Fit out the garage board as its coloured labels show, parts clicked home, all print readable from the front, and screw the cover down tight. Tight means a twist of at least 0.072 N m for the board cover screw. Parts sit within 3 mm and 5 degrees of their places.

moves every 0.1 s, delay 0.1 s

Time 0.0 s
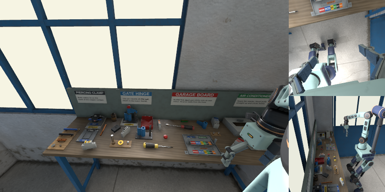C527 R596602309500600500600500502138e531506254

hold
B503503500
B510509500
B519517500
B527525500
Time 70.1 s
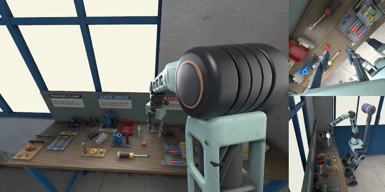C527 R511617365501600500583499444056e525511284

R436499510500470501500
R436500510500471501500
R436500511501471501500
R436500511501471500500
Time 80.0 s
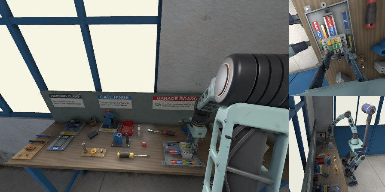C527 R571639356500600501504499600044e545514291

hold
R500497500500500499510
R500497500500500499509
hold
hold
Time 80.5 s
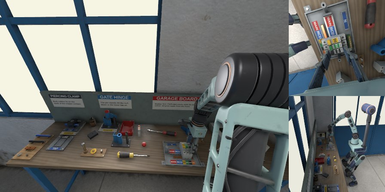C527 R571639356501600502504498600053e545513291

hold
hold
R499480500
R496460502
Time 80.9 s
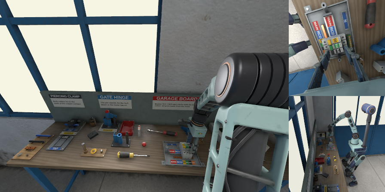C528 R570638356501600501504499600053e545513291

R484452508500499500503
R471458515499498501500
R458472522499498501500
R450485526499498500500
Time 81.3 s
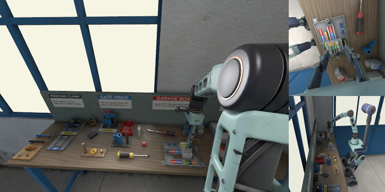C527 R562619361501600501502499600056e541510283

R446494528
R447499527500499500500
R447501527500498501500
R447501527500498501500
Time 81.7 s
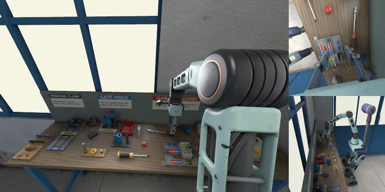C527 R536616374501600500499500600056e535513292

R446501528e482511524
R446500528501498500500
R447501527
R447503527501498501500
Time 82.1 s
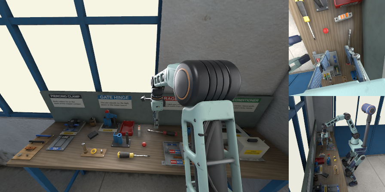C527 R515617384501600500497500600056e529517300

R450512526500498501500
R454521524
R466533517501499501500
R481537510501498501500
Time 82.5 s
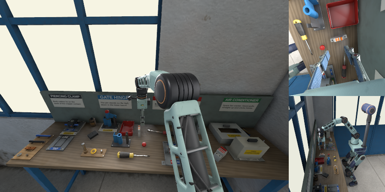C528 R494623395500600499495501600056e521527313

R493525504
R497511502
hold
hold
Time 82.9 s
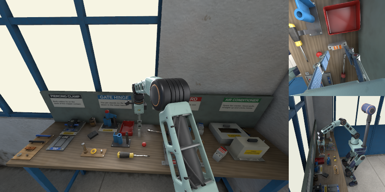C527 R491633397500600500493500600056e518532318

R501500500
hold
R500502500
R495513501
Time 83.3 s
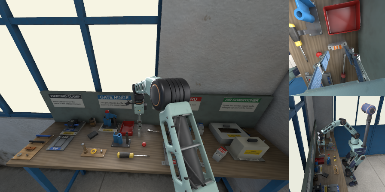C527 R491633397500600500494500600056e518532318

R492524502500501499500
R493525502
R498519501
R501511500
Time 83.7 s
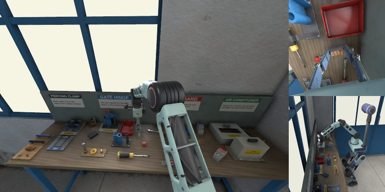C527 R488642397501600500494500600056e516536321

hold
hold
R500499500500500500477
hold
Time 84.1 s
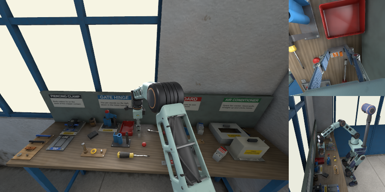C527 R488643397501600500494500600056e516536322

hold
hold
hold
hold
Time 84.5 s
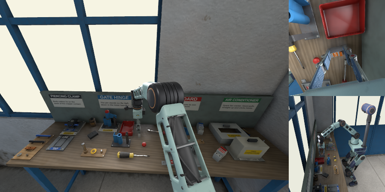C527 R488643397501600500494500600044e516536321

hold
hold
R500484500
R500465500
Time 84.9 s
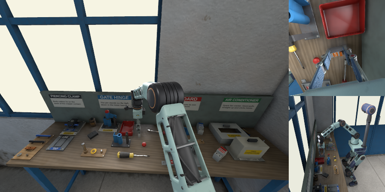C528 R488641397501600500494500600044e516536320

R500448500501503500500
R501443499500508500500
R508444496500522500500
R517452492500535500500
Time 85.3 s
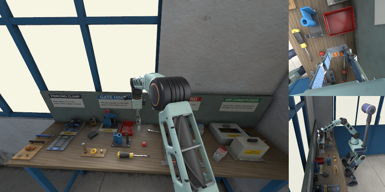C527 R490618396501600500510499599044e517529314

R528463486500542501500
R537475481500542501500
R543486479499542500500
R546492478499542500500
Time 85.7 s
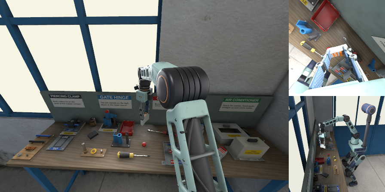C527 R505606389500600501568500574044e522520303

R546498478499542500500
R547499477499542500500
R546500478500542500500
R547500477500543499500
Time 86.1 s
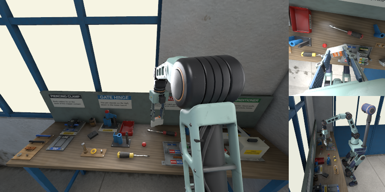C527 R523605381499600500596501527044e526515296

R547499477499542499500
R547500478499541500500
R547500478499542500500
R546500478499542500500
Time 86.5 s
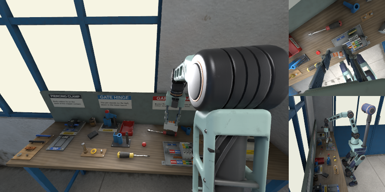C527 R544605371500600500593500464044e530511287

R546501478500542500500
R546504478500542499500
R545510478499542499500
R540519481499542500500e502502505
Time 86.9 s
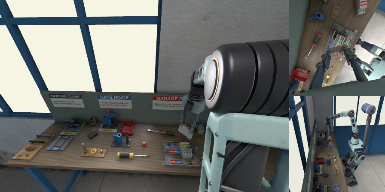C527 R566607360500600500546500411044e535510282

R529530486499541500500
R516533492500536499500
R508523497500522499500
R503510499500508499500
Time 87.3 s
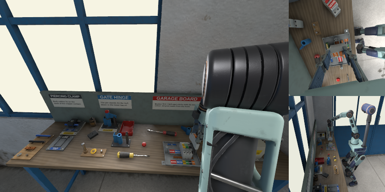C528 R575619356500600500499500400044e535511286

hold
hold
hold
hold
R500514500
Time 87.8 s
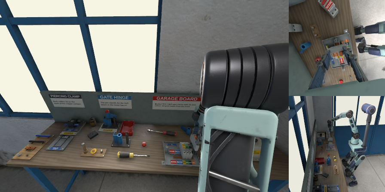C527 R575620356500600500496500400044e534511287

R501528500501500501500
R500533501
R499528500
R499518500
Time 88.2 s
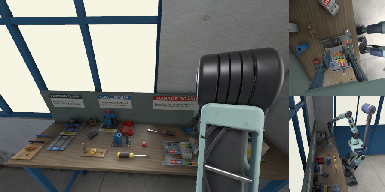C527 R575631356499600500496500400044e535514294

R500509500
R500502500
hold
hold
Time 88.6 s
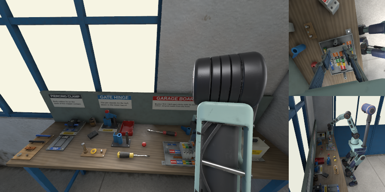C527 R575635356499600501496501400044e535515295

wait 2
R500500500
R500505500
R500509499
R500507500
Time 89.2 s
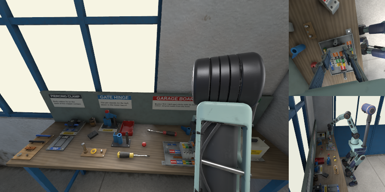C528 R575637356499600500496500400044e535515296

hold
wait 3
R500500500
R500503500
R500506500
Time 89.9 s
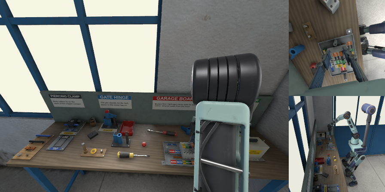C527 R575638356499600501496501400044e535515297

R500505499
hold
hold
hold
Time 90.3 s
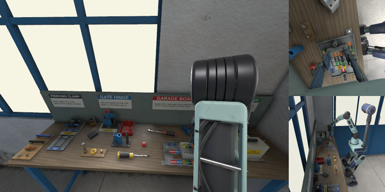C527 R575639356499600501496501400044e535516297

R500504500
R500508500
R500514500
R500520500
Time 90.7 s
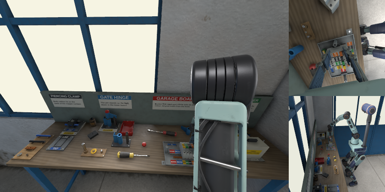C527 R575640357499600501496501400044e536516299

R500521500
hold
hold
R500509500499500500500
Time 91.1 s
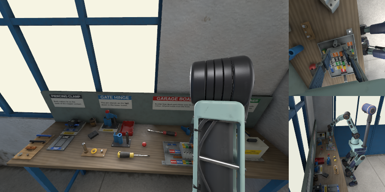C527 R576640357499600501496501400044e536516300

R500500500
R500498500
R500497500
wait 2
R500497500499500500510
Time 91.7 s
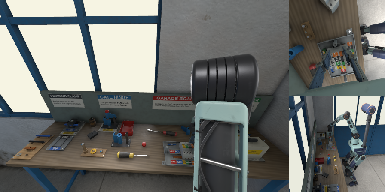C528 R575640356499600501496501400044e535516297

R500497500499500500509
hold
R500501499
hold
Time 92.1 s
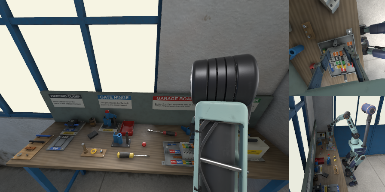C527 R575639356499600500496500400053e535516298

hold
hold
hold
R500482500500500500516
R500462500
